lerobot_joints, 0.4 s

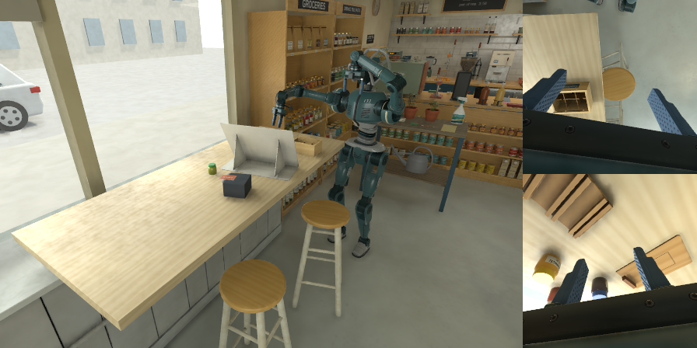R joints 110 58 -105 85 92 -81 36, 548 -378 1134, 24 -3 -97, 18 98 1, 62. L joints 131 19 -71 92 -46 115 -90, 285 44 1393, 0 0 -100, 0 100 0, 110. Torso joints 486. Base. Camera 1977 1142 1739, -58 -69 -43, -76 65 -1
{"right_j1.pos": 109.5, "right_j2.pos": 58.4, "right_j3.pos": -104.6, "right_j4.pos": 85.1, "right_j5.pos": 92.2, "right_j6.pos": -81.4, "right_j7.pos": 36.5, "right_grip.pos": 56, "left_j1.pos": 131.0, "left_j2.pos": 18.8, "left_j3.pos": -71.4, "left_j4.pos": 92.0, "left_j5.pos": -45.5, "left_j6.pos": 114.8, "left_j7.pos": -89.8, "left_grip.pos": 100, "t1.pos": 485.8, "forward.pos": 0.0, "left.pos": 0.0, "turn_left.pos": 0.0}

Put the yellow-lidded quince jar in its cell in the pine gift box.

{"right_j1.pos": 109.4, "right_j2.pos": 67.9, "right_j3.pos": -104.2, "right_j4.pos": 81.0, "right_j5.pos": 87.1, "right_j6.pos": -78.7, "right_j7.pos": 32.2, "right_grip.pos": 56, "left_j1.pos": 131.1, "left_j2.pos": 18.8, "left_j3.pos": -71.4, "left_j4.pos": 91.9, "left_j5.pos": -45.5, "left_j6.pos": 114.9, "left_j7.pos": -89.8, "left_grip.pos": 100, "t1.pos": 485.3, "forward.pos": 0.0, "left.pos": 0.0, "turn_left.pos": 0.0}
